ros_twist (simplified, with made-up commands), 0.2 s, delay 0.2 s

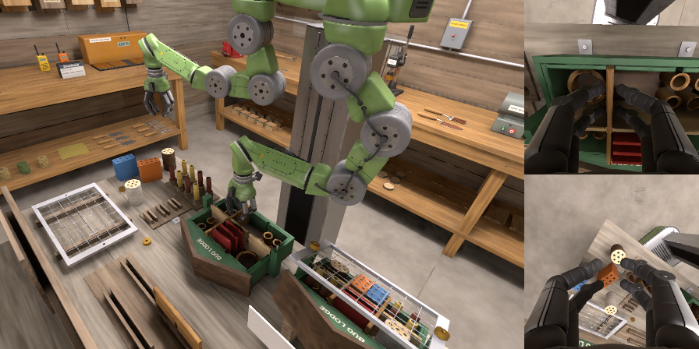R 306 -531 1063, 0 0 -100, -78 63 0, 25, tips 18 -21 146, 18 21 147, -18 21 147, -18 -20 147. L 209 0 885, 1 -3 -100, -26 97 -3, 13, tips 18 13 146, 18 -16 146, -18 -16 146, -18 13 147. Base. Camera 576 656 1581, -46 -68 -57, -85 52 7

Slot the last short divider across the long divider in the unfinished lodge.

right_twist: {linear: {x: 0.000, y: 0.000, z: 0.000}, angular: {x: 0.00, y: 0.00, z: 0.00}}
right_gripper: {position: 0.025}
right_thumb: {thumb_x: 0.000, thumb_y: 0.000, thumb_z: 0.000}
right_index: {index_x: 0.000, index_y: 0.000, index_z: 0.000}
right_middle: {middle_x: 0.000, middle_y: 0.000, middle_z: 0.000}
right_ring: {ring_x: 0.000, ring_y: 0.000, ring_z: 0.000}
left_twist: {linear: {x: 0.001, y: 0.001, z: 0.018}, angular: {x: 0.00, y: 0.00, z: 0.00}}
left_gripper: {position: 0.016}
left_thumb: {thumb_x: 0.000, thumb_y: 0.005, thumb_z: 0.000}
left_index: {index_x: 0.000, index_y: 0.000, index_z: 0.000}
left_middle: {middle_x: 0.000, middle_y: 0.000, middle_z: 0.000}
left_ring: {ring_x: 0.000, ring_y: 0.000, ring_z: 0.000}
cmd_vel: {linear: {x: 0.000, y: 0.000}, angular: {z: 0.00}}
